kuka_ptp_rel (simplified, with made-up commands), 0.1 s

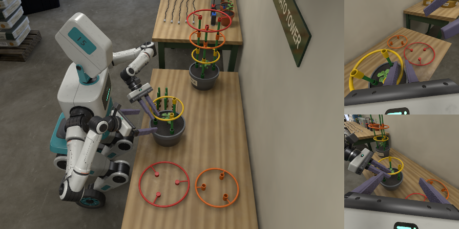R joints 15 76 37 138 -71 77 17, 368 -227 343, 65 56 -52, 63 -78 -5, 128. L joints 96 20 -77 129 -123 76 67, 399 -102 242, 54 -57 -62, -72 -69 0, 25. Torso joints 115. Base. Camera 507 -1111 1333, -1 68 -73, 100 1 -1

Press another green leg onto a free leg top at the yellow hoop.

; hold
